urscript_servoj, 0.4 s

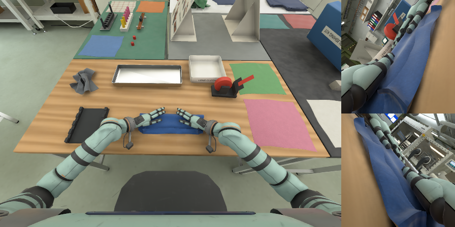R joints 9 36 -32 119 48 -42 4, 403 -87 791, 28 31 -91, 61 68 41, 25, tips 46 87 63, 22 120 81, 4 129 85. L joints 10 35 -29 115 59 -44 -7, 412 88 790, 25 -33 -91, -56 72 -41, 25, tips 47 -87 62, 23 -120 81, 4 -129 86. Torso joints 239. Base. Head 0 52. Camera 133 0 1349, 51 0 -86, 0 -100 0
servoj([0.1503, 0.6299, -0.5552, 2.0696, 0.8326, -0.7306, 0.0664]) # right
rq_move(177) # right
set_thumb([0.046, 0.087, 0.063]) # right
set_index([0.022, 0.120, 0.081]) # right
set_middle([0.004, 0.129, 0.085]) # right
servoj([0.1778, 0.6102, -0.5136, 2.0141, 1.0311, -0.7676, -0.1185]) # left
rq_move(176) # left
set_thumb([0.047, -0.087, 0.062]) # left
set_index([0.023, -0.120, 0.081]) # left
set_middle([0.004, -0.129, 0.086]) # left
set_torso([0.239])
set_base([0.000, 0.000, 0.0000])
set_head([-0.0005, 0.9000])

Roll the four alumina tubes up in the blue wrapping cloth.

servoj([0.1152, 0.6285, -0.5546, 2.1029, 0.8083, -0.7368, 0.0733]) # right
set_thumb([0.047, 0.087, 0.063]) # right
set_index([0.023, 0.120, 0.082]) # right
set_middle([0.004, 0.129, 0.086]) # right
servoj([0.1420, 0.6161, -0.5125, 2.0513, 1.0100, -0.7689, -0.1100]) # left
rq_move(177) # left
set_index([0.023, -0.120, 0.082]) # left
